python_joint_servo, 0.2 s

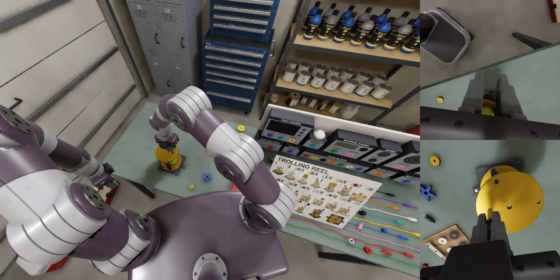R joints -36 50 7 85 0 37 -114, 439 92 199, 1 0 -100, 50 87 1, 9. L joints 32 13 28 121 0 18 -92, 304 341 240, 0 0 -100, 87 50 1, 22. Torso joints 895. Base. Camera 11 -13 897, 53 -12 -84, -22 -98 0
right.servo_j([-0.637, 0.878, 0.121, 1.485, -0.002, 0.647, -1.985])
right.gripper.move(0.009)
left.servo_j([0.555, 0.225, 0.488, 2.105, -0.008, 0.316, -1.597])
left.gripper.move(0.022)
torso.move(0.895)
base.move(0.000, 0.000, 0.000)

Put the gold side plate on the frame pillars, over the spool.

right.servo_j([-0.637, 0.879, 0.124, 1.487, -0.001, 0.637, -1.985])
right.gripper.move(0.000)
